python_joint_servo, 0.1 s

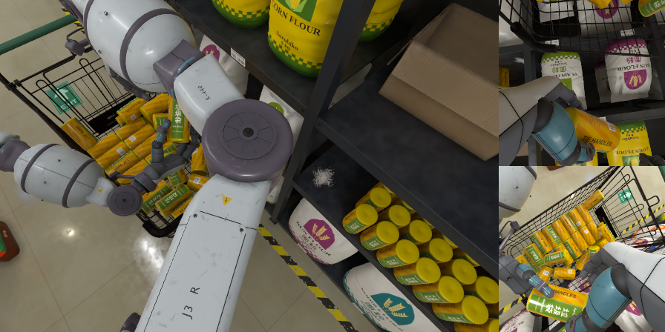R joints 108 -3 -87 70 83 -93 -20, 686 218 1146, 15 -62 -77, 4 78 -62, 80, tips 22 8 154, 30 108 154, 6 108 154. L joints 80 51 -108 122 -45 -72 -43, 664 152 1042, 81 9 57, -55 44 71, 51, tips 22 -21 153, 30 -92 154, 6 -92 154. Torso joints 528. Base. Camera 349 -226 1675, 42 19 -89, 44 -90 2
right.servo_j([1.887, -0.058, -1.511, 1.225, 1.448, -1.617, -0.351])
right.gripper.move(0.080)
right.move_thumb(0.022, 0.008, 0.154)
right.move_index(0.030, 0.108, 0.154)
right.move_middle(0.006, 0.108, 0.154)
left.servo_j([1.395, 0.882, -1.891, 2.136, -0.792, -1.265, -0.756])
left.gripper.move(0.051)
left.move_thumb(0.022, -0.021, 0.153)
left.move_index(0.030, -0.092, 0.154)
left.move_middle(0.006, -0.092, 0.154)
torso.move(0.528)
base.move(0.000, 0.000, 0.000)

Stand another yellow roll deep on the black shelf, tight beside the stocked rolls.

right.servo_j([1.872, -0.036, -1.523, 1.250, 1.442, -1.597, -0.346])
right.move_thumb(0.021, 0.007, 0.154)
right.move_index(0.030, 0.109, 0.154)
right.move_middle(0.006, 0.109, 0.154)
left.servo_j([1.393, 0.884, -1.893, 2.134, -0.803, -1.267, -0.754])
left.gripper.move(0.036)
left.move_thumb(0.023, -0.043, 0.149)
left.move_index(0.030, -0.077, 0.152)
left.move_middle(0.006, -0.085, 0.152)
